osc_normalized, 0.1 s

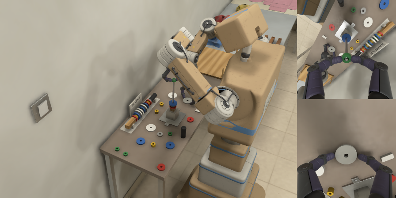R 348 -182 8, 0 1 -100, -87 50 0, 58, tips 0 -38 138, 0 37 138. L 365 -11 262, 9 -11 -99, 76 65 0, 18, tips 0 18 129, 0 -16 130. Base. Camera -219 1226 1275, 40 -66 -64, -87 -50 -2

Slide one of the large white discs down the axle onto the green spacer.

[0.000, 0.000, 0.000, 0.000, 0.000, 0.000, 0.07, 0.000, 0.000, 0.000, 0.000, 0.000, 0.000, -0.002, -0.002, -0.063, -0.048, -0.043, 0.000, 0.95, 0.000, 0.000, 0.000, 0.000, 0.000, 0.000, 0.000, 0.000, 0.000]
